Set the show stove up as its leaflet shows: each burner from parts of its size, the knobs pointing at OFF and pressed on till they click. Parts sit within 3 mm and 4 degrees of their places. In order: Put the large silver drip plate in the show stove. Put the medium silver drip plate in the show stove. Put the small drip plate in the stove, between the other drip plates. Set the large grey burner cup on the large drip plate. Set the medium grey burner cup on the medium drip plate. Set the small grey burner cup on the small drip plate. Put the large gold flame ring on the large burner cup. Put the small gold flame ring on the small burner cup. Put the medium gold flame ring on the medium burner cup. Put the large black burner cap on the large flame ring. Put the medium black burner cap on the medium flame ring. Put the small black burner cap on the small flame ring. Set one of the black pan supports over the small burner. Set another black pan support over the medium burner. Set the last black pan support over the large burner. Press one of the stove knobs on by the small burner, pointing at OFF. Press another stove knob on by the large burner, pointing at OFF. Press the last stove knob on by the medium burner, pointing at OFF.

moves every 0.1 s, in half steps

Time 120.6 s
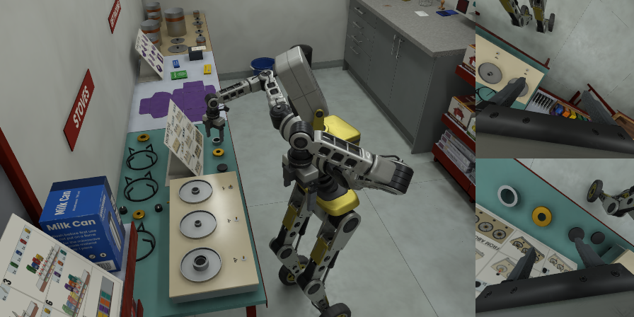C537 R451784669498600497580500440077e521716687 L531699463500600500546500411110e595678456

R496530604504500498500
R496538602504500498500
R494546596504500498500
R492554588
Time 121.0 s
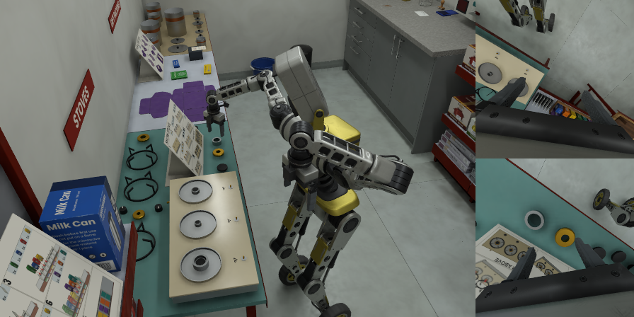C537 R450793692500600499580499440077e519716686 L531699463500600500546500411110e595678456

R491558578
R490552556
R493540532
R497524514
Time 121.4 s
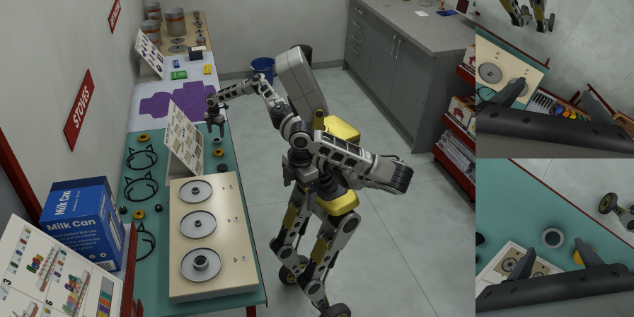C537 R449804705500600500580499440077e511719685 L531699463500600500546500411110e595678456

R498510506
hold
hold
R500500500
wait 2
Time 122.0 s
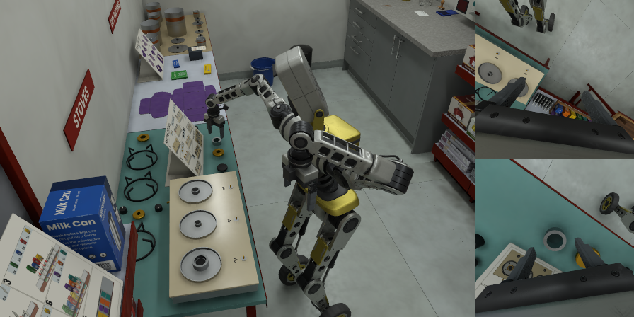C537 R448805705500600500580500440077e510720685 L531699463500600500546500411110e595678456

R500514500500500500493
R500530500
R498540500
R498544498
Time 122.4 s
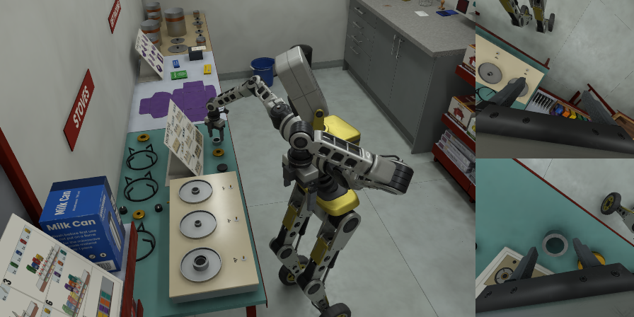C537 R448810705500600500580500440070e508721684 L531699463500600500546500411110e595678456

R500538498
R500528500
R500516500
hold
